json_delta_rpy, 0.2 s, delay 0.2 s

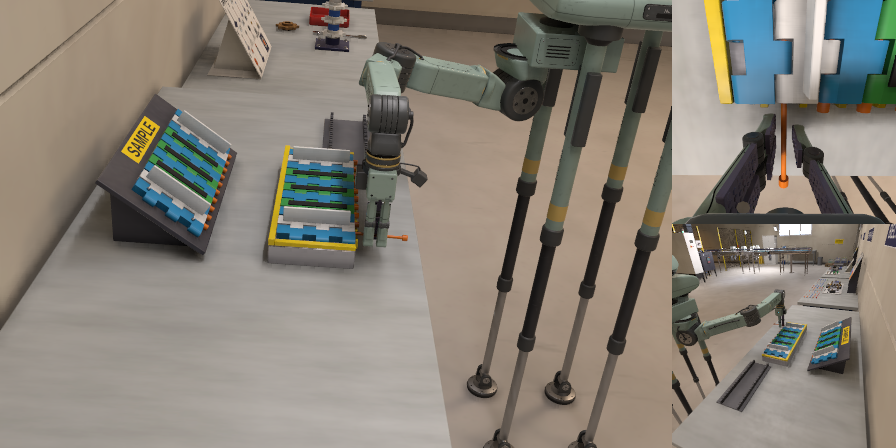R 578 504 48, 0 0 -100, -2 -100 0, 18. Base. Camera 716 1834 769, -4 -88 -47, -100 1 7

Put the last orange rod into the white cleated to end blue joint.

{"arm": {"position": {"x": -37.2, "y": 0.8, "z": -0.2}}}
